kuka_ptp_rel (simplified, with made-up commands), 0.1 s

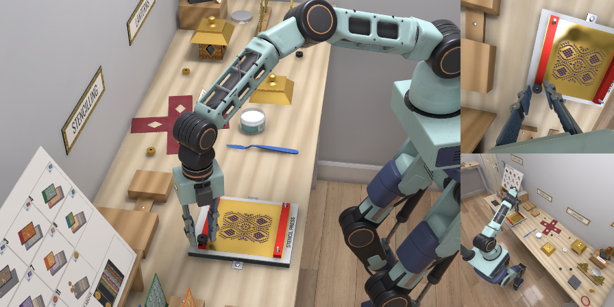R joints -2 66 41 58 -41 68 -60, 645 227 51, 0 0 -100, -99 -15 0, 32. Torso joints 357. Base. Camera 739 1319 1157, -11 -77 -63, -99 17 -3

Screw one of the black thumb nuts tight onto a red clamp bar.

PTP_REL {A1 0.56, A2 0.73, A3 1.83, A4 -0.28, A5 -1.79, A6 0.77, A7 -12.17}
